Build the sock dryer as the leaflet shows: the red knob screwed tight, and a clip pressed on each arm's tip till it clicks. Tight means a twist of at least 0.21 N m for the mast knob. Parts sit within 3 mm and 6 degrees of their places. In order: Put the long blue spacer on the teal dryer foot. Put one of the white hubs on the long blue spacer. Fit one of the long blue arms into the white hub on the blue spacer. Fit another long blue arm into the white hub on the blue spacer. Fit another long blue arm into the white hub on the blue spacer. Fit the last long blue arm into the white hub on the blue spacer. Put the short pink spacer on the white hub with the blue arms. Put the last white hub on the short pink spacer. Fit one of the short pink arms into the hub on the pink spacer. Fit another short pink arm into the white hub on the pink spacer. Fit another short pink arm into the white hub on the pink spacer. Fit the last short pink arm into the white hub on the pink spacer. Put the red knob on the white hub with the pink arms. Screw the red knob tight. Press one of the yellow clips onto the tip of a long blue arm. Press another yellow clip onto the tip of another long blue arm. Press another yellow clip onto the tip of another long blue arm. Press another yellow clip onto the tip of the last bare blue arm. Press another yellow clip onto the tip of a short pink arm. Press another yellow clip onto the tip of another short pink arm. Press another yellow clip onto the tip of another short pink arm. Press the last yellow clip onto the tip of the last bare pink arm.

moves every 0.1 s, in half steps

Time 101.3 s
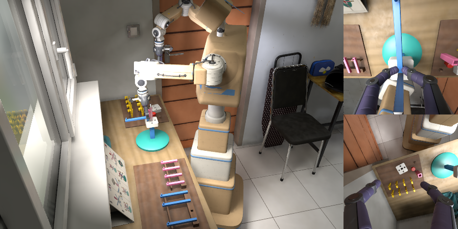C534 R479706692500600499491499400090t500447646i500553647e521617721 L462744604509600498475504597005t500510644i500488646e475650561

L501508499
L503510497
L503512497
L503514497
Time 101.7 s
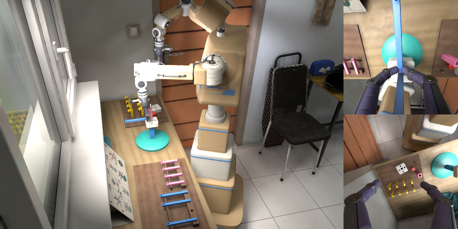C534 R479706692500600499491499400090t500447646i500553647e521617721 L462747603509600498475504597005t500510645i500488646e475651561

L501510499
L503508497
L503508497
L503506497
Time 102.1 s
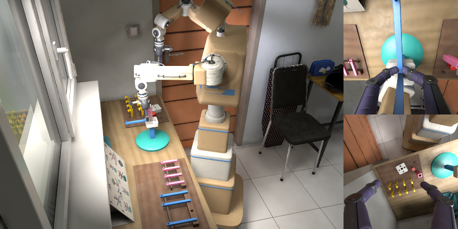C534 R479706692500600499491499400090t500447646i500553647e521617721 L462749603508600498475504597005t500510645i500488646e475653562

hold
hold
Lt500480489i500534479
L503496497t500494498i500511496
Lt500501500i500499500
